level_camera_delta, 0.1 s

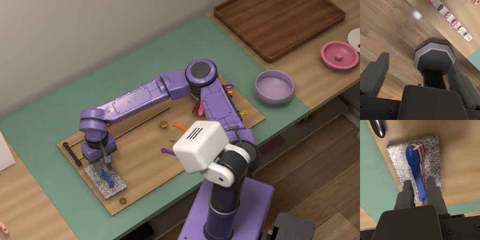R -172 1589 1000, 8 99 -12, 81 0 59, 23. L -396 1329 542, 0 100 0, 37 0 93, 94. Base. Camera 1655, 3 80 60, 100 -4 0

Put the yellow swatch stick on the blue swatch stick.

R522491514500529500500 L500500500 B500500500
